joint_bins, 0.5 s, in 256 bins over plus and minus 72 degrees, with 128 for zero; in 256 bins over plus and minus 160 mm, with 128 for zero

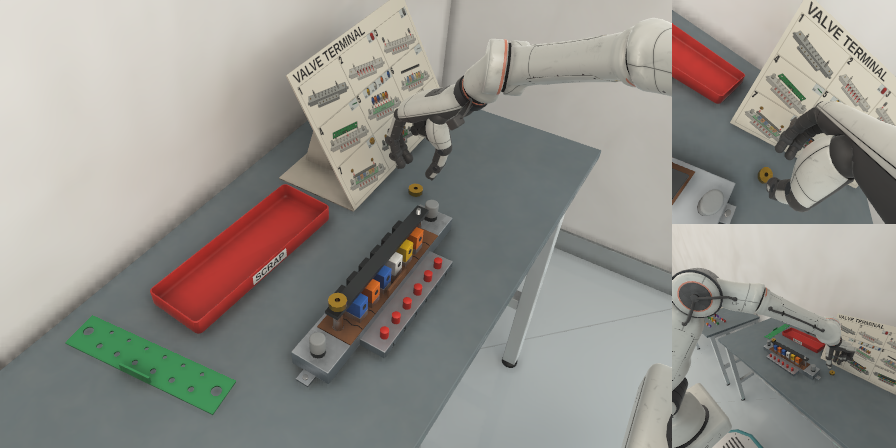R joints 32 28 92 21 32 -52, 687 -310 901, 1 0 -100, 98 -18 1, 42, tips 22 35 176, 33 99 178, 9 98 178, -14 57 93, -30 55 84. Torso joints 449. Base. Camera 310 626 1695, 37 -62 -69, -86 -51 -1

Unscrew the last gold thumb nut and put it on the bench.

116 114 136 77 126 208 79 128 128 128 128 128 128 128 128 128 128 128 128 128 128 129 128 128 128 128
